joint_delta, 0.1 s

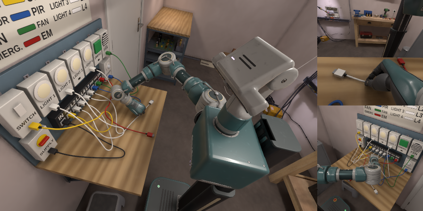R joints 91 54 -119 92 -70 104 69, 373 -333 16, -19 -46 -87, -92 39 0, 0, tips 17 42 126, 17 51 126, 6 45 63, -10 43 56, -22 42 51. Torso joints 695. Base. Camera 253 312 738, 3 -71 -71, -97 -19 15

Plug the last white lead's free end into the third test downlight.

R499500499499499498498500t500518493i503484493m500500502r500500501l500499501 B500500500
